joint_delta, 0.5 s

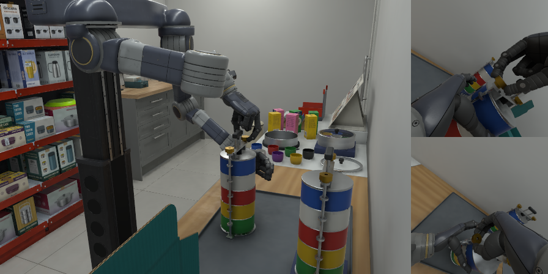R joints 1 80 -95 106 47 -99 106, 384 60 284, -5 0 -100, 100 -5 -5, 17, tips 12 30 124, 24 62 126, 6 61 125, -10 41 57, -22 42 51. L joints 104 28 -135 85 149 -35 -44, 397 17 204, 0 -100 -1, -100 0 0, 96, tips 15 24 117, 21 -117 118, 4 -118 119, -12 -118 115, -28 -114 95. Torso joints 782. Base. Camera 660 -882 575, -38 88 -29, 92 39 -2

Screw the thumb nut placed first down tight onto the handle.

R498511495500513505506511t502496500i500504500m500508500r500500504l500499504 L500502500504500504502500t500500500i500499500m500500500l500500500 T498 B500500500
